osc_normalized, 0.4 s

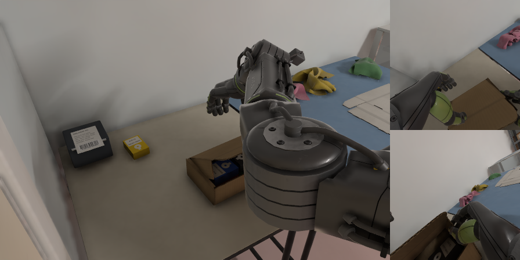R 573 -114 96, 96 6 -27, 13 -97 23, 0, tips 19 42 123, 21 57 125, 4 53 124, -12 55 121, -27 54 110. L 628 -18 204, 3 -6 -100, -96 28 -5, 69, tips 15 -5 124, 21 -89 125, 4 -89 125, -12 -89 122, -28 -91 108. Base. Camera 273 494 616, 56 -59 -59, -74 -67 -3

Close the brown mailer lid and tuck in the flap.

[0.000, -0.003, 0.000, 0.000, 0.000, 0.000, 1.00, 0.000, 0.000, 0.000, 0.000, 0.000, 0.000, 0.000, 0.000, 0.000, 0.000, 0.000, 0.000, 0.000, 0.000, 0.000, -0.042, -0.037, -0.023, 0.086, 0.040, -0.050, -0.46, 0.000, 0.000, 0.000, 0.000, 0.000, 0.000, 0.000, 0.000, 0.000, 0.000, 0.000, 0.000, 0.000, 0.000, 0.000, 0.000, 0.000, 0.000]
